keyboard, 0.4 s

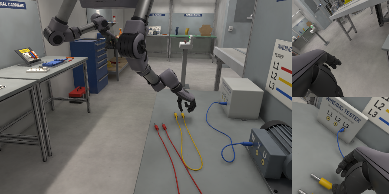R 223 467 1060, 0 100 9, 100 0 2, 25, tips 15 27 124, 22 67 125, 5 67 126, -11 40 66, -27 38 59. L -248 207 1547, 0 100 0, -55 0 -84, 96, tips 15 12 123, 26 -105 124, 5 -106 125, -16 -106 122, -40 -102 103. Base. Camera 1371, 0 35 94, 100 -1 0

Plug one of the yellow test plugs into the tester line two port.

R> a5 f14 w10 q1
